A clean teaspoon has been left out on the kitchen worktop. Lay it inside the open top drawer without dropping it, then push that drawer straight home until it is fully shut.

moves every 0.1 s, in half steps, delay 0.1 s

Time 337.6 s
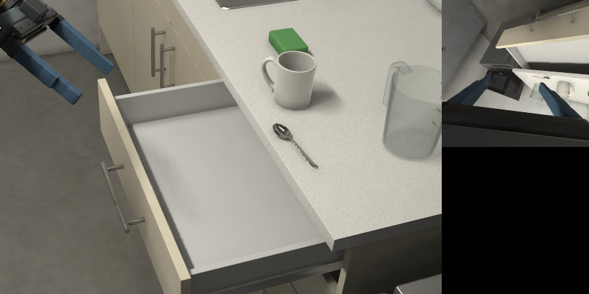C539 R455676504579552468524521595128e405578440

hold
R510502501
R528504503502502502500
R556512505511508511500
R583520510524518524487
R603526512533526537500
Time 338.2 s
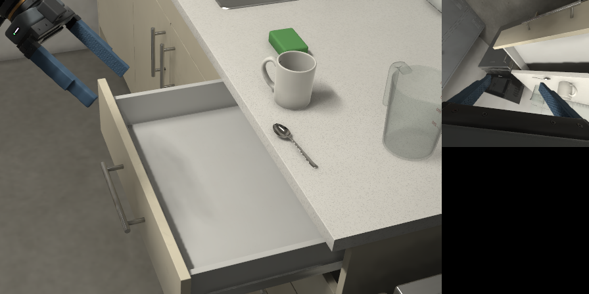C539 R464678504575558467527518595128e406578440

R611528516540530544467
R611528518544532544500
R610526522546534545460
R612524525546534546460
R614520525546532546460
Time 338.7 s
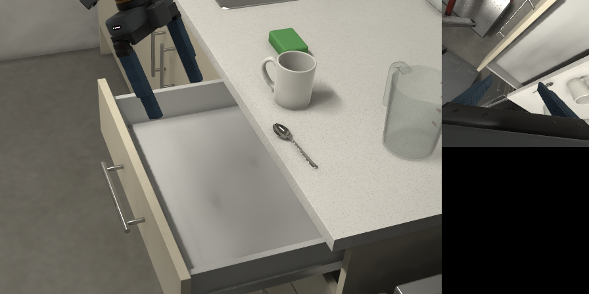C539 R493686508536591479551499586109e417578439

R614520525546532546460
R614518527546534545460
R614520529544534544460
R614524529544534544460
R612536529540530540476
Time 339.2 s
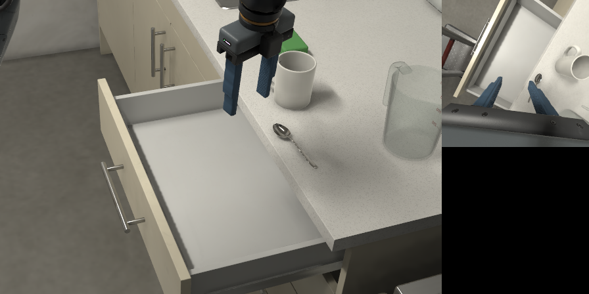C539 R523691514493599515576496564059e442585446

R608546526531522531500
R586560522518512518500
R559570518507506507500
R529562513
R511546509
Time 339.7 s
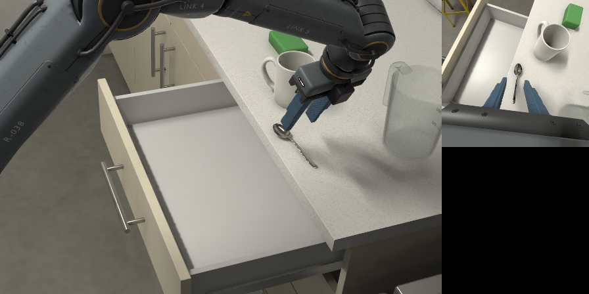C539 R546706519477591535585501552045e471604450

R502524504
hold
hold
hold
hold
R498514500
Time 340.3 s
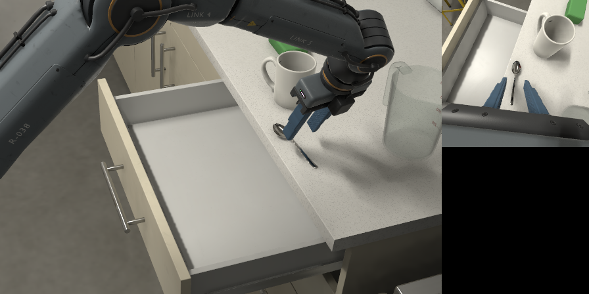C539 R546710520478591535585500552045e473607452

R498530500500498498500
R498542502
R498542504
R500532502
R498516500
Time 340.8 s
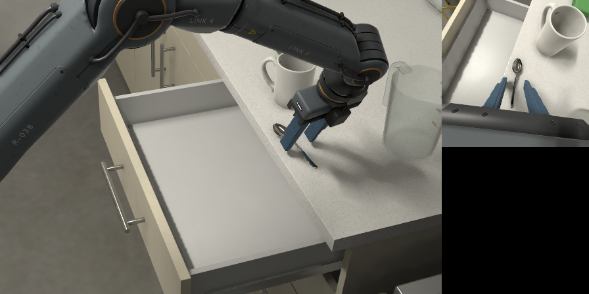C539 R546718520478591535585500553045e475609453

hold
R500502500
R500500500500500500460
R500500500500500500460
R500500500500500500460
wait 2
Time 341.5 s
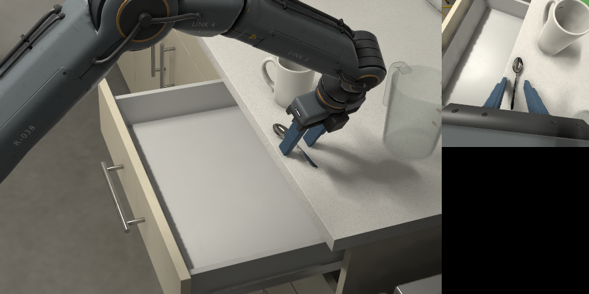C539 R546720520478591535585500553040e475609453

R502500502500500500472
hold
R500500500
hold
R498492500
R498482500
